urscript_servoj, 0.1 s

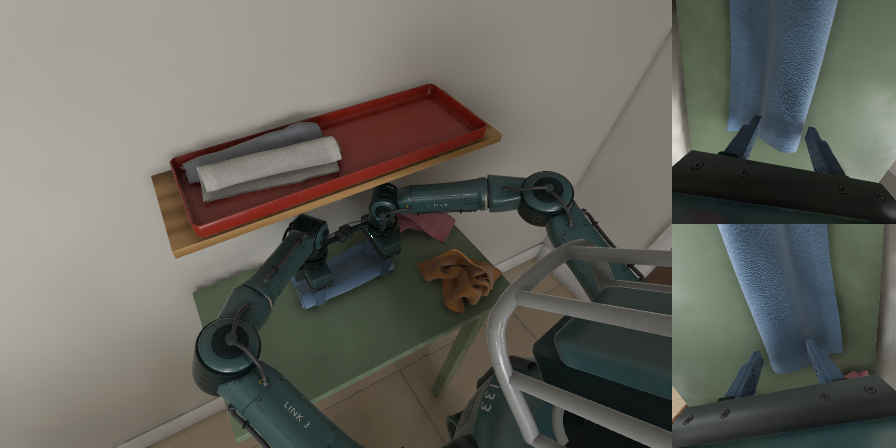R joints 105 8 -114 69 -69 75 -36, 540 -29 42, 1 0 -100, 100 0 1, 61. L joints 104 28 -112 82 104 -77 -40, 533 147 40, 1 0 -100, -100 1 -1, 62. Torso joints 250. Base. Camera 53 316 836, 60 -29 -75, -44 -90 -1
servoj([1.8281, 0.1471, -1.9911, 1.2000, -1.1957, 1.3173, -0.6226]) # right
rq_move(113) # right
servoj([1.8205, 0.4888, -1.9472, 1.4278, 1.8182, -1.3497, -0.7042]) # left
rq_move(111) # left
set_torso([0.250])
set_base([0.000, 0.000, 0.0000])

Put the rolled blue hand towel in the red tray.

servoj([1.8034, 0.1401, -1.9994, 1.1891, -1.2014, 1.3058, -0.6259]) # right
servoj([1.8140, 0.4797, -1.9831, 1.4250, 1.8304, -1.3191, -0.7085]) # left
rq_move(110) # left
set_torso([0.249])
set_base([0.000, 0.000, -0.0001])
